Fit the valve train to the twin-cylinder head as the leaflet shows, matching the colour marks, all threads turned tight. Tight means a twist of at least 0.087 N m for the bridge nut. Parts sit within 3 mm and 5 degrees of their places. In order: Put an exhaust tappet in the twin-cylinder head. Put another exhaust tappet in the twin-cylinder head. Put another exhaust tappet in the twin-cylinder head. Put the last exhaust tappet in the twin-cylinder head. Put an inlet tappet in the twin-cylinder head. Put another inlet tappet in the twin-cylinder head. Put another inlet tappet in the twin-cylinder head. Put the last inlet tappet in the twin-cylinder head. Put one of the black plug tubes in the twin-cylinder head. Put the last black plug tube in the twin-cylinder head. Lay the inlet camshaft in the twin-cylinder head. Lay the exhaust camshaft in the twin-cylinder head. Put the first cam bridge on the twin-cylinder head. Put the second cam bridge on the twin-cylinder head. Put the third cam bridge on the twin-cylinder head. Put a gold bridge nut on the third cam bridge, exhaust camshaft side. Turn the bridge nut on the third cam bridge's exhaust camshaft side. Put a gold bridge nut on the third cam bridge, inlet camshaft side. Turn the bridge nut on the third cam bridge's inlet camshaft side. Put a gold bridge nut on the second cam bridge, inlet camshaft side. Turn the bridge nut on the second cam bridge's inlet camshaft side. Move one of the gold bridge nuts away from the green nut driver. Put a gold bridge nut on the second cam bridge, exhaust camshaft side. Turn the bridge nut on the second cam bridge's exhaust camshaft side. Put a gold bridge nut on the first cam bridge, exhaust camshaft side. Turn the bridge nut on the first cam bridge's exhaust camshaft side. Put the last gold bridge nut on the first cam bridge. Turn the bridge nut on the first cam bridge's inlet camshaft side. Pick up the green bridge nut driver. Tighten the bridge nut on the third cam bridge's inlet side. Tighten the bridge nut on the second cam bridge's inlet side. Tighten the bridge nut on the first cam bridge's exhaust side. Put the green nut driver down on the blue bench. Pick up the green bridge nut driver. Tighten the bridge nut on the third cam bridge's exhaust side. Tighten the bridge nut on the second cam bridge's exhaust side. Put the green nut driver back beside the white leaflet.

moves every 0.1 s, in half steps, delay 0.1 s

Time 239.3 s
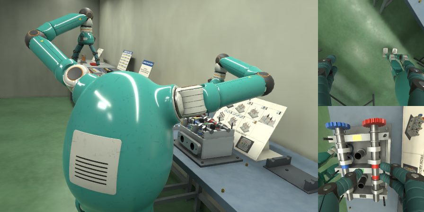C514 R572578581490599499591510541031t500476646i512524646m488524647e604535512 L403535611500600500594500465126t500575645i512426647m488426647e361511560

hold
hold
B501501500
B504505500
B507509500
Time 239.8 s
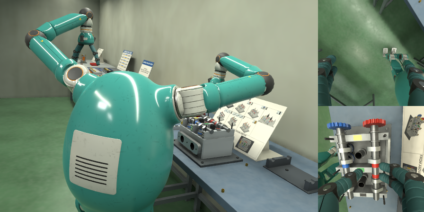C514 R572577581490599499591510541031t500476645i512523646m488523647e604534512 L403535611500600500594500465126t500575645i512426647m488426647e361511560

B510513500
B513518500
B516522500
B518525500
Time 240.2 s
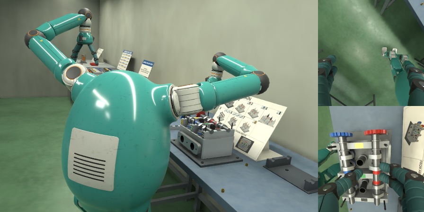C514 R568577587490599499591510541031t500476645i512523646m488523647e600534518 L400535617500600500594500465126t500575645i512426647m488426647e357511566

B521528500
B523532500
B524534500
B525535500
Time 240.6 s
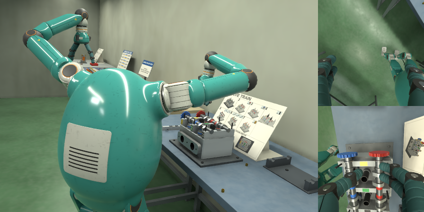C514 R560577600490599499591510541031t500476645i512523646m488523647e591534531 L391535629500600500594500465126t500575645i512426647m488426647e349511579

B526536500
B527536499
B527536499
B526536500
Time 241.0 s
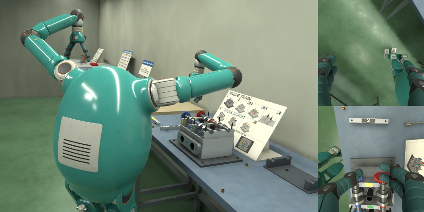C514 R549577616490599499591510541031t500476645i512523646m488523647e581534547 L380535646500600500594500465126t500575645i512426647m488426647e338511595

B525535500
R499498498 B524533500
B523531500
B521528500
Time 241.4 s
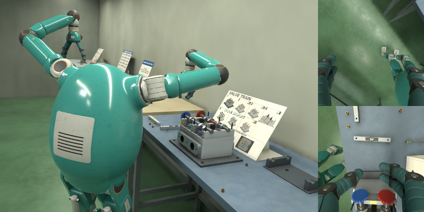C514 R538577632490599499591510541031t500476645i512523646m488523647e570534563 L370535662500600500594500465126t500575645i512426647m488426647e327511612

B519525500
B516522500
B512517500
B509513500
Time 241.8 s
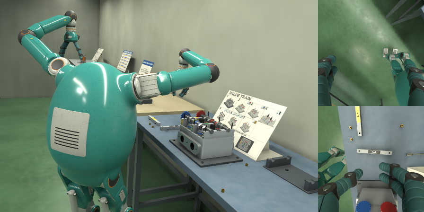C514 R531577645490599499591510541031t500476645i512523646m488523647e563534576 L362535675500600500594500465126t500575645i512426647m488426647e320511624

B506509500
hold
hold
hold
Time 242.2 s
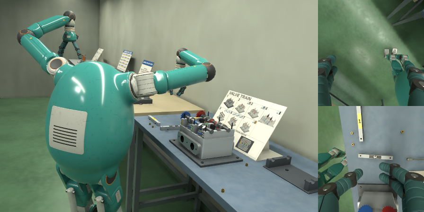C514 R528577649490599499591510541031t500476645i512523646m488523647e560534580 L359535679500600500594499465126t500575645i512426647m488426647e317511628

hold
hold
hold
hold
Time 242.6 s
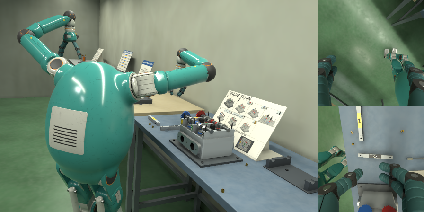C514 R528577648490599499591510541031t500476645i512523646m488523647e560534579 L360535678500600500594500465126t500575645i512426647m488426647e317511627

hold
R495498503502488499500
R488500511502474499500
R481508518504460499500
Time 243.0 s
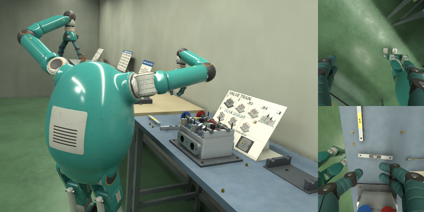C514 R528577648490599499589509544031t500476645i512523646m488523647e560534580 L360535678500600500594500465126t500575645i512426647m488426647e317511628

R478518520506448498500
R478524520506438498500
R476526521506430498500
R478526520506430498500
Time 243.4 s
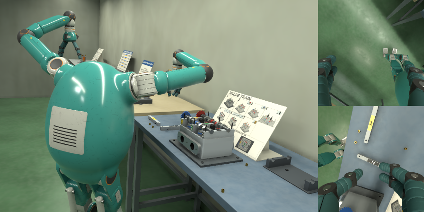C514 R523580653491600499566506575031t500476645i512523646m488523647e558537585 L360535678500600500594500465126t500575645i512426647m488426647e317511628

R478528520506430498500
R478528520506428498500e487512523
R478528520505428497500e487510523
R478528520505428497500e484514523
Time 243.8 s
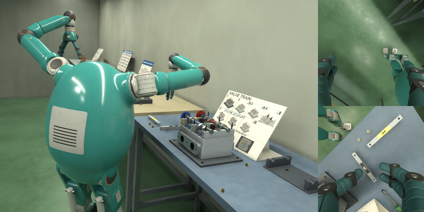C514 R518586657492600499518502598031t500476645i512523646m488523647e555541591 L360535678500600500594500465126t500575645i512426647m488426647e317511628

R478530520504428499500e486518522
R479526519504428499500
R480532516503428498500
R479526519505430497500
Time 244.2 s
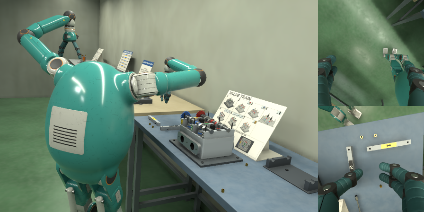C514 R513593661494600499463499593031t500476645i512523646m488523647e552545596 L360535678500600500594500465126t500575645i512426647m488426647e317511628

R479528519503428498500
R479530519503428498500
R478532518503428498500
R479530519503428498500e482510520
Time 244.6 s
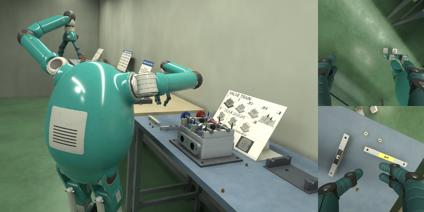C514 R509599665496600500420497560031t500476645i512523646m488523647e548549601 L360535678500600500594500465126t500575645i512426647m488426647e317511628

R481530518502428496500e481508518
R480530516501428497500e481510518
R480532516502430499500
R481532518502434499500
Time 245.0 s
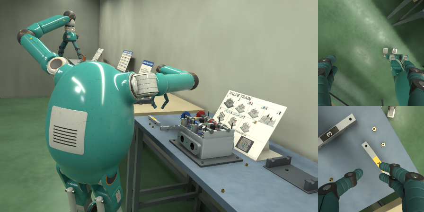C514 R504606669498600500400499510031t500476645i512523646m488523647e543551605 L360535678500600500594500465126t500575645i512426647m488426647e317511628

R482530517501442497500
R482532517501454497500
R484534516502468499500
R488534508500484500500
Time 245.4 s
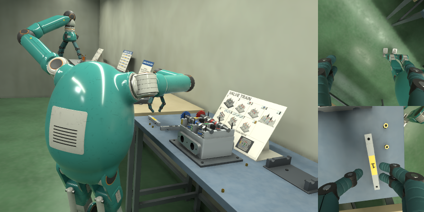C514 R500613673500600500406500467031t500476645i512523646m488523647e539555609 L360535678500600500594500465126t500575645i512426647m488426647e317511628

R495530503
R498522501
R500516500
R500508500
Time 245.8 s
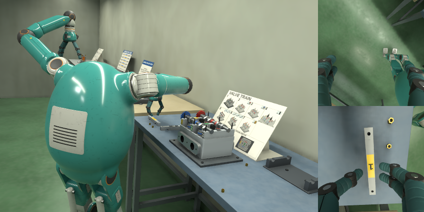C514 R498619674500600500408500460031t500476645i512523646m488523647e537558610 L360535678500600500594500465126t500575645i512426647m488426647e317511628

hold
hold
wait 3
R503500501
hold
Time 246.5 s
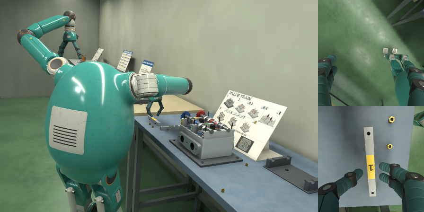C514 R498620674500600500408500460031t500476645i512523646m488523647e537559610 L360535678500600500594500465126t500575645i512426647m488426647e317511628

R500500500
hold
R500502500
R498510501500498500500
R499522503
R499532503
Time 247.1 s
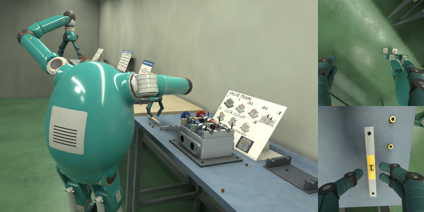C514 R498621674500600500409500460031t500476645i512523646m488523647e537559610 L360535678500600500594500465126t500575645i512426647m488426647e317511628

R498534501
R498528501
R500520500
hold
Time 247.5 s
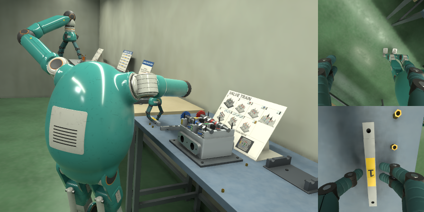C514 R498628675500600500409500459031t500476645i512523646m488523647e536563610 L360535678500600500594500465126t500575645i512426647m488426647e317511628

hold
R500500500t500504500i500496500m500496500
Rt500510500i500490500m500495500
Rt500505500i500490500m500495500
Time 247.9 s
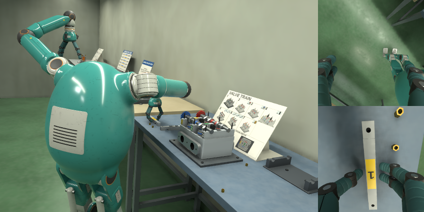C514 R498629675500600500409500459030t500476645i512523646m488523647e536563610 L360535678500600500594500465126t500575645i512426647m488426647e317511628

Rt500505500i500495500m500495500
Rt500503500i500499500m500495500
Rt500501500i500499500m500499500
Rt500507497i500494498m500496498
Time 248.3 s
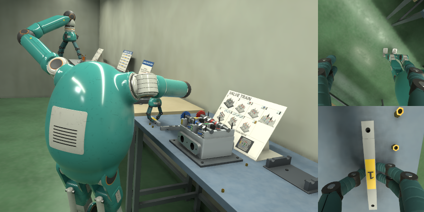C514 R498629675500600500409500459017t500483646i512516647m488517647e536563610 L360535678500600500594500465126t500575645i512426647m488426647e317511628

Rt500512494i500489496m500492496
Rt500516493i500486495m500489496
Rt500514494m500490496
Rt500514494m500489496
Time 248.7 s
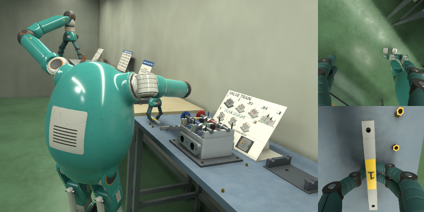C514 R498629675500600500409500459013t500485645i512515646m488515646e536564610 L360535678500600500594500465126t500575645i512426647m488426647e317511628

Ri500487495
hold
R500496500m500490496
R503482498
R507466493
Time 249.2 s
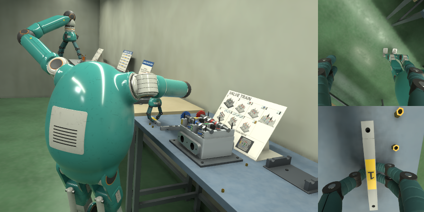C514 R498629675500600500409500459013t500485645i512514646m488515646e536563610 L360535678500600500594500465126t500575645i512426647m488426647e317511628

R518458473500508500500e531470478
R529454451500518500500
R543450436500528500500
R548450428498536501500
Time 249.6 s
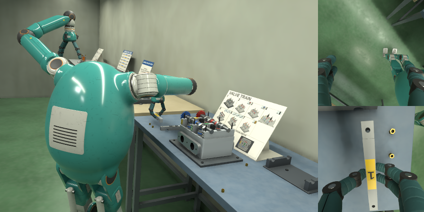C514 R503619667500600500405500468013t500485645i512514646m488515646e543558605 L360535678500600500594500465126t500575645i512426647m488426647e317511628

R550450424498542501500
R550452424500546500500
R550454424500550500500
R552454423498550501500
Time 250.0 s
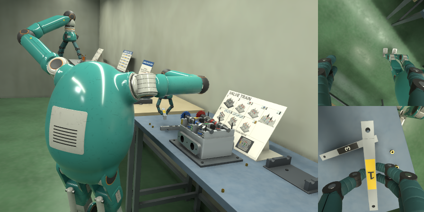C514 R516607649500600501400500506013t500485645i512514646m488515646e558550586 L360535678500600500594500465126t500575645i512426647m488426647e317511628

R552456423498548501500
R552454423498550501500
R552456423498550501500
R552458423500548500500
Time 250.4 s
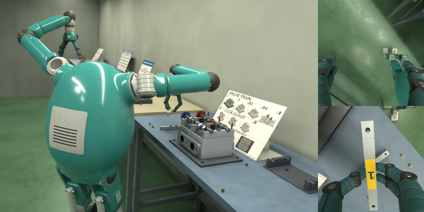C514 R526598634500600501407499538013t500485645i512514646m488515646e564545572 L360535678500600500594500465126t500575645i512426647m488426647e317511628

R552458423500548500500e511452403
R552458423498548501500
R550458422498548501500
R552460420498548501500
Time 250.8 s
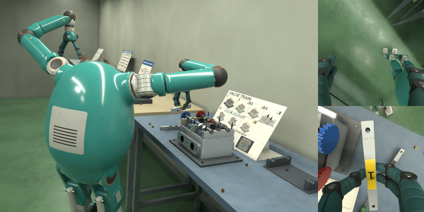C514 R538589617500600501427499569013t500485645i512514646m488515646e567535550 L360535678500600500594500465126t500575645i512426647m488426647e317511627

R552460420500544500500
R553464422500540500500
R546470429498530501500
R541478440498522501500
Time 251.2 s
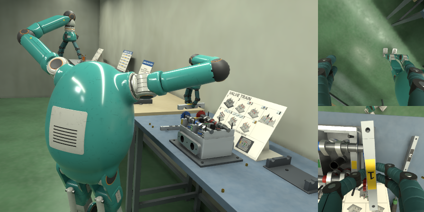C514 R550581600500600501453499588013t500485645i512514646m488515646e563526527 L360535678500600500594500465126t500575645i512426647m488426647e317511628

R527498462
R515514480499504498500
R506512491
hold
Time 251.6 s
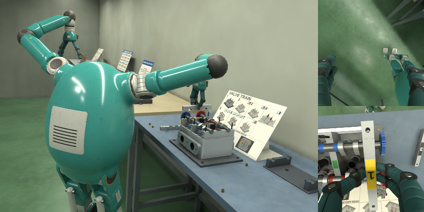C514 R555582592500600500460500592013t500485645i512514646m488515646e557521517 L360535678500600500594500465126t500575645i512426647m488426647e317511628

hold
R498500501
R501504502
R503508501499500503500i500486494m500490497
R503510501
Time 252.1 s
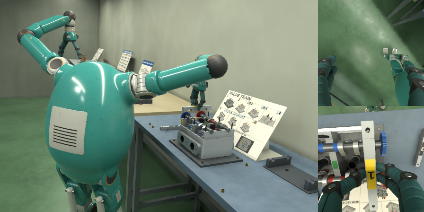C514 R555583592500600500460500592013t500485645i512514646m488515646e557521517 L360535678500600500594500465126t500575645i512426647m488426647e317511628

R502510499
R502508499
hold
R499500503
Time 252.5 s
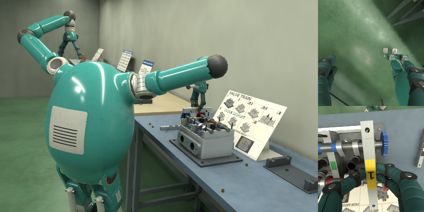C514 R556585592499600500460499592013t500485645i512514646m488515646e557521517 L360535678500600500594500465126t500575645i512426647m488426647e317511628

hold
R499500503
R498500501
R497500499
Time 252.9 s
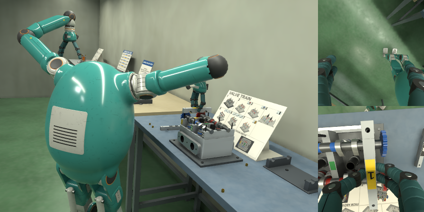C514 R555585593499600500460499592013t500485645i512514646m488515646e558522517 L360535678500600500594500465126t500575645i512426647m488426647e317511628

R498500497
hold
R501500497
R502502499
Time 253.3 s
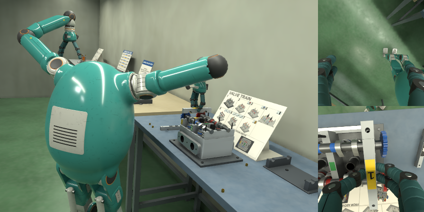C514 R555585592499600500460499592013t500485645i512514646m488515646e558521517 L360535678500600500594500465126t500575645i512426647m488426647e317511628

R500506500
R500510500
R500510500
R500510500
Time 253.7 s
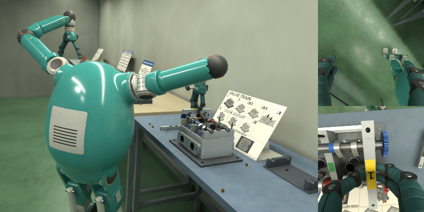C514 R555587592499600500460499592013t500485645i512514646m488515646e558521517 L360535678500600500594500465126t500575645i512426647m488426647e317511628

R500510500
R500510500
R500510500
R500510500
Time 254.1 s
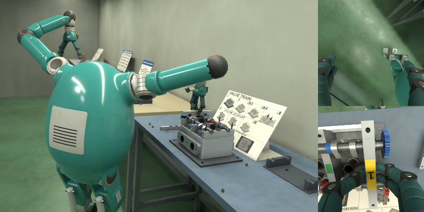C514 R555589592499600500460499592013t500485645i512514646m488515646e558522517 L360535678500600500594500465126t500575645i512426647m488426647e317511628

R500510500
R500510500
R500510500
R500508500
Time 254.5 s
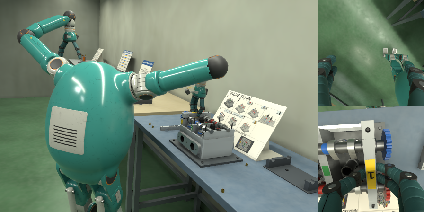C514 R555592592499600500460499592013t500485645i512514646m488515646e558522518 L360535678500600500594500465126t500575645i512426647m488426647e317511628

R500506500
hold
hold
R500502500t500508497i500492497m500495498
R500502500500496500500t500501500i500499500m500499500
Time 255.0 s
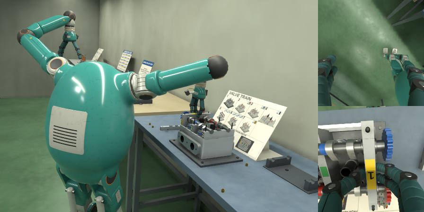C514 R555593592499600500460499592013t500485645i512514646m488515646e558522518 L360535678500600500594500465126t500575645i512426647m488426647e317511627

R500500500500494500500t500499500i500501500m500501500
R500494500498494501500
R500466500t500499500i500501500m500502500
R500438500t500498500i500502500m500503500
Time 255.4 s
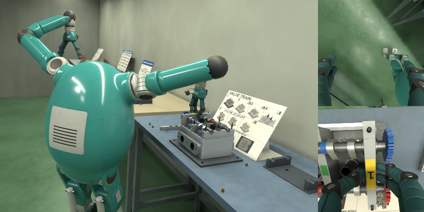C514 R555592592498600500457500590017t500483645i512516647m488516646e558522518 L360535678500600500594500465126t500575645i512426647m488426647e317511628

R499436498t500494500i500507500m500506500
R499454498m500506500
R500476500i500505500
R501492502
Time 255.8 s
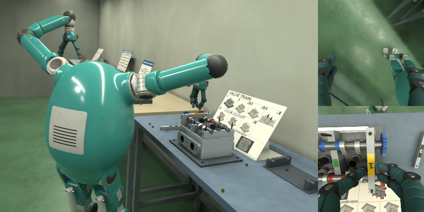C514 R555580592498600500457500590026t500478645i512521647m488521646e557521517 L359535678500600500594500465126t500575645i512426647m488426647e317511627

Rt500499500
hold
hold
B507500506
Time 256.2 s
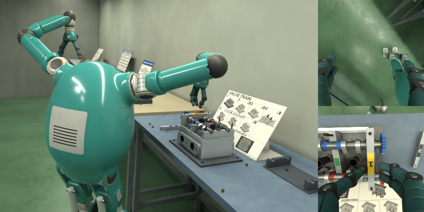C514 R555579592498600499457500590030t500476645i512523647m488523646e558521517 L360535678500600500594500465126t500575645i512426647m488426647e317511628

B520500515
R502502506500500500500 B535500525
B547500533
B555501539
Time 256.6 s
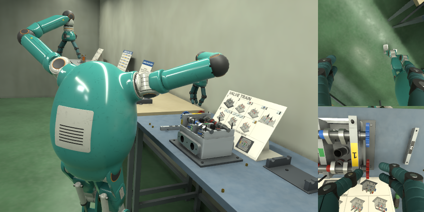C514 R557579608499600500452499588030t500476645i512523647m488523646e562521530 L357535683500600501595500470126t500575645i512426647m488426647e317511630

B558501543
B558501543
B555501541
R500500500 B547501535
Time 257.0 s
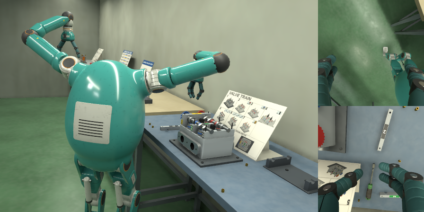C514 R558579650498600499441500581030t500476645i512523647m488523646e573521571 L350535698500600500599500483126t500575645i512426647m488426647e317511639

B537501527
B524500518
B510500507
hold
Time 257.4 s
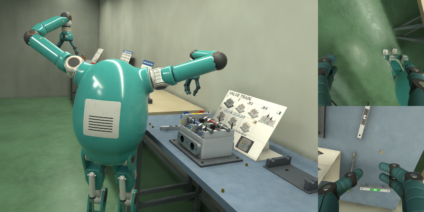C514 R556579673499600499435500576030t500476645i512523647m488523646e577521599 L345535707500600500600500490126t500575645i512426647m488426647e317511645

hold
hold
hold
hold
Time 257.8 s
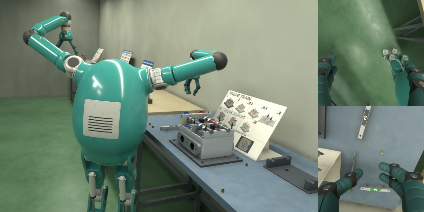C514 R556579671499600499435499576030t500476645i512523647m488523646e577521599 L345535705500600500599500490126t500575645i512426647m488426647e317511645

hold
hold
hold
hold
